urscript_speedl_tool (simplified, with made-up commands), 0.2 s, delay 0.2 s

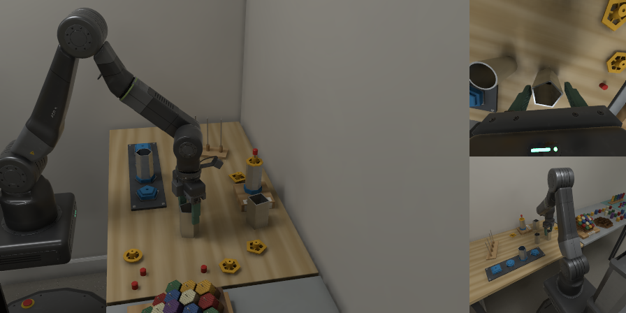R -100 797 1042, 0 100 0, 54 0 -84, 67. Base. Camera 1672, 2 50 86, 100 -4 0

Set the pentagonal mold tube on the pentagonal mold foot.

speedl(in_tool([0.000, 0.000, 0.000, 0.01, 0.00, 0.00]), a=5)
rq_move(155)
set_base([0.000, 0.000, 0.00])
